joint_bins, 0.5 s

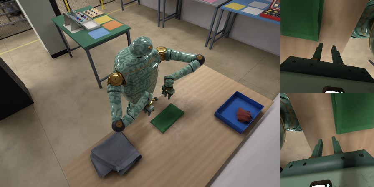R joints 70 37 -87 141 107 -122 51, 278 -121 882, 0 -1 -100, 100 4 0, 30. L joints 99 34 -116 142 95 -89 46, 275 130 883, 0 0 -100, -100 0 0, 30. Torso joints 309. Base. Camera 838 -603 1975, -53 40 -75, 66 75 -6

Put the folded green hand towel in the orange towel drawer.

128 128 128 128 128 128 128 71 126 139 133 117 130 132 50 86 128 128 128 128
